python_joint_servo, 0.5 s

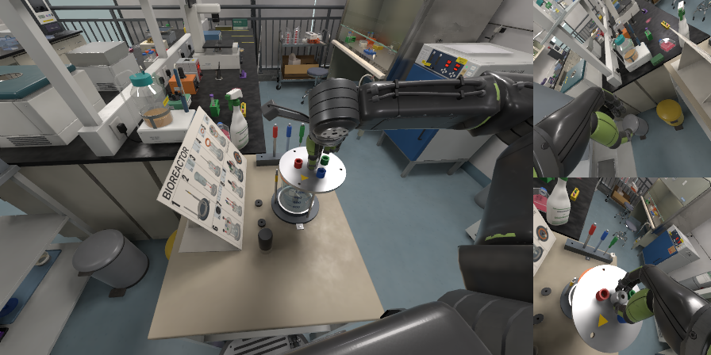R joints 115 52 -101 129 72 -101 106, 426 -229 259, 1 -2 -100, 83 -56 3, 18, tips 15 31 124, 24 64 126, 6 65 126, -10 43 56, -22 42 51. L joints 94 69 -42 102 82 -109 27, 425 386 425, 0 1 -100, -100 0 0, 32, tips 15 -23 124, 21 -71 125, 4 -70 125, -12 -71 121, -27 -72 109. Torso joints 462. Base. Head -15 46. Camera 102 -20 582, 67 -18 -72, -26 -97 0
right.servo_j([2.015, 0.908, -1.755, 2.254, 1.249, -1.759, 1.858])
right.gripper.move(0.018)
right.move_thumb(0.015, 0.031, 0.124)
right.move_index(0.024, 0.064, 0.126)
right.move_middle(0.006, 0.065, 0.126)
right.move_ring(-0.010, 0.043, 0.056)
right.move_little(-0.022, 0.042, 0.051)
left.servo_j([1.646, 1.199, -0.738, 1.787, 1.423, -1.897, 0.469])
left.gripper.move(0.032)
left.move_thumb(0.015, -0.023, 0.124)
left.move_index(0.021, -0.071, 0.125)
left.move_middle(0.004, -0.070, 0.125)
left.move_ring(-0.012, -0.071, 0.121)
left.move_little(-0.027, -0.072, 0.109)
torso.move(0.462)
base.move(0.000, 0.000, 0.000)
head.move(-0.260, 0.803)

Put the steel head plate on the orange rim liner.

right.servo_j([2.057, 0.798, -1.824, 2.142, 1.321, -1.827, 2.053])
right.gripper.move(0.003)
right.move_thumb(0.019, 0.066, 0.106)
right.move_index(0.021, 0.044, 0.118)
right.move_middle(0.005, 0.045, 0.116)
right.move_little(-0.021, 0.041, 0.052)
left.servo_j([1.648, 1.200, -0.737, 1.787, 1.425, -1.899, 0.469])
left.move_thumb(0.016, -0.024, 0.124)
left.move_little(-0.027, -0.073, 0.109)
head.move(-0.257, 0.803)
